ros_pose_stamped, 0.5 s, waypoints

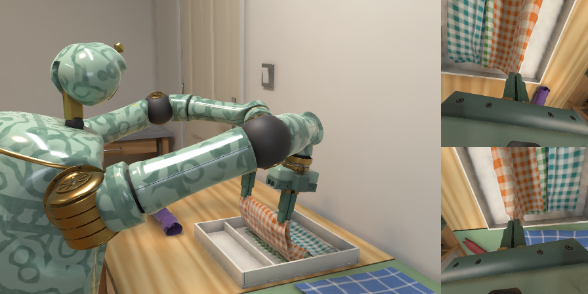R 590 -107 127, -20 4 -98, 98 -3 -20, 2. L 601 99 127, -20 -6 -98, -98 3 20, 2. Base. Camera 18 -980 521, 42 88 -21, 90 -43 -1
right_pose: {position: {x: 0.5905, y: -0.1067, z: 0.1269}, orientation: {x: -0.716, y: -0.690, z: 0.057, w: 0.085}}
right_gripper: {position: 0.0019}
left_pose: {position: {x: 0.6013, y: 0.0991, z: 0.1272}, orientation: {x: 0.693, y: -0.713, z: -0.047, w: 0.094}}
left_gripper: {position: 0.0019}
base: {forward: 0.0000, left: 0.0000, turn_left: 0.000}

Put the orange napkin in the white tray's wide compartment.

right_pose: {position: {x: 0.5778, y: -0.1074, z: 0.1088}, orientation: {x: -0.715, y: -0.688, z: 0.073, w: 0.102}}
right_gripper: {position: 0.0033}
left_pose: {position: {x: 0.5888, y: 0.0993, z: 0.1095}, orientation: {x: 0.692, y: -0.710, z: -0.063, w: 0.113}}
left_gripper: {position: 0.0033}
